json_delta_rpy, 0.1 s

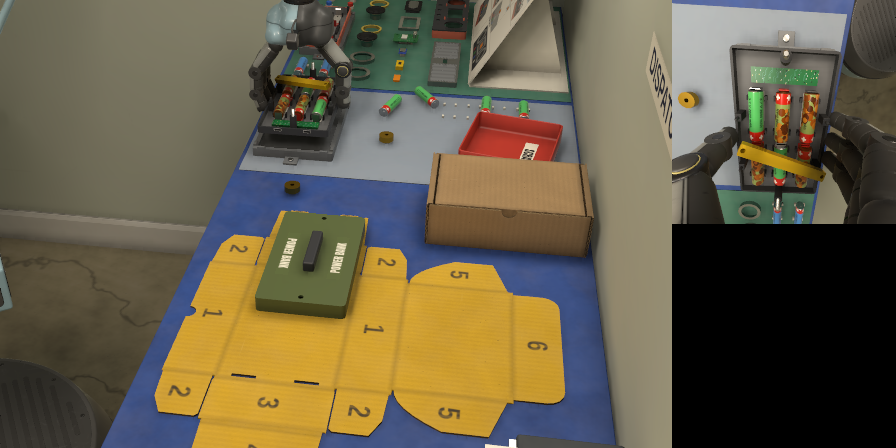R 728 12 884, 0 -1 -100, -84 55 0, 116, tips 0 -74 176, 30 66 178, 0 65 178, -30 65 178. Base. Camera 179 -1348 1610, 34 75 -57, 91 -41 0

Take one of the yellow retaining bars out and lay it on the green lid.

{"arm": {"position": {"x": 0.4, "y": -0.2, "z": -5.3}, "grip": 0.66}}
